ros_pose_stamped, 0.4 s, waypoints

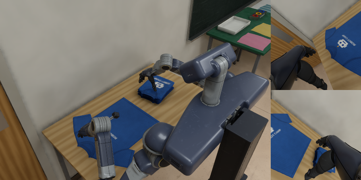R 511 -184 319, 0 0 -100, 100 0 0, 96, tips 15 -12 123, 21 105 124, 4 106 125, -13 106 122, -28 104 102. L 443 272 285, 0 0 -100, -100 0 0, 96, tips 15 12 123, 21 -105 124, 4 -106 125, -13 -106 122, -28 -104 102. Base. Camera -256 647 1244, 55 -53 -65, -70 -71 -3
right_pose: {position: {x: 0.5112, y: -0.1842, z: 0.3186}, orientation: {x: -0.707, y: -0.707, z: 0.001, w: 0.001}}
right_gripper: {position: 0.0960}
right_thumb: {thumb_x: 0.0150, thumb_y: -0.0116, thumb_z: 0.1232}
right_index: {index_x: 0.0211, index_y: 0.1051, index_z: 0.1244}
right_middle: {middle_x: 0.0040, middle_y: 0.1059, middle_z: 0.1253}
right_ring: {ring_x: -0.0125, ring_y: 0.1062, ring_z: 0.1217}
right_little: {little_x: -0.0281, little_y: 0.1040, little_z: 0.1024}
left_pose: {position: {x: 0.4427, y: 0.2717, z: 0.2853}, orientation: {x: 0.707, y: -0.707, z: -0.001, w: 0.001}}
left_gripper: {position: 0.0960}
left_thumb: {thumb_x: 0.0151, thumb_y: 0.0117, thumb_z: 0.1232}
left_index: {index_x: 0.0211, index_y: -0.1052, index_z: 0.1244}
left_middle: {middle_x: 0.0040, middle_y: -0.1059, middle_z: 0.1253}
left_ring: {ring_x: -0.0125, ring_y: -0.1063, ring_z: 0.1216}
left_little: {little_x: -0.0281, little_y: -0.1041, little_z: 0.1024}
base: {forward: 0.0000, left: 0.0000, turn_left: 0.000}

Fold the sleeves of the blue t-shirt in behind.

right_pose: {position: {x: 0.5144, y: -0.1884, z: 0.2734}, orientation: {x: -0.708, y: -0.707, z: 0.001, w: 0.001}}
right_gripper: {position: 0.0629}
right_thumb: {thumb_x: 0.0152, thumb_y: 0.0097, thumb_z: 0.1242}
right_index: {index_x: 0.0210, index_y: 0.0838, index_z: 0.1255}
right_middle: {middle_x: 0.0040, middle_y: 0.0855, middle_z: 0.1253}
right_ring: {ring_x: -0.0125, ring_y: 0.0856, ring_z: 0.1217}
right_little: {little_x: -0.0272, little_y: 0.0904, little_z: 0.1085}
left_pose: {position: {x: 0.4568, y: 0.2618, z: 0.2456}, orientation: {x: 0.707, y: -0.707, z: 0.000, w: 0.002}}
left_gripper: {position: 0.0631}
left_thumb: {thumb_x: 0.0152, thumb_y: -0.0096, thumb_z: 0.1242}
left_index: {index_x: 0.0210, index_y: -0.0839, index_z: 0.1254}
left_middle: {middle_x: 0.0041, middle_y: -0.0854, middle_z: 0.1253}
left_ring: {ring_x: -0.0125, ring_y: -0.0858, ring_z: 0.1216}
left_little: {little_x: -0.0272, little_y: -0.0904, little_z: 0.1085}
base: {forward: -0.0001, left: 0.0002, turn_left: 0.000}
